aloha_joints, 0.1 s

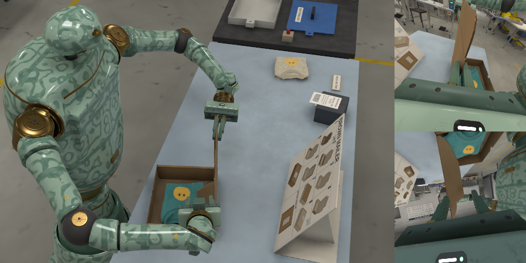R joints 76 43 -74 66 -70 103 53, 510 -172 247, -29 86 -41, -94 -34 -4, 52. L joints 59 57 -67 104 148 -47 118, 473 116 237, 13 -94 -31, -99 -14 0, 6. Torso joints 357. Base. Camera 829 -1092 1366, -25 71 -66, 95 32 -1
[1.030, 0.995, -1.161, 1.813, 2.581, -0.821, 2.068, 0.05, 1.332, 0.749, -1.300, 1.160, -1.222, 1.796, 0.923, 0.47, 0.357, 0.000, 0.000, 0.000]

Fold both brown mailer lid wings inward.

[1.052, 0.951, -1.163, 1.753, 2.606, -0.892, 2.065, 0.03, 1.240, 0.829, -1.236, 1.249, -1.132, 1.666, 1.011, 0.46, 0.357, 0.000, 0.000, 0.000]
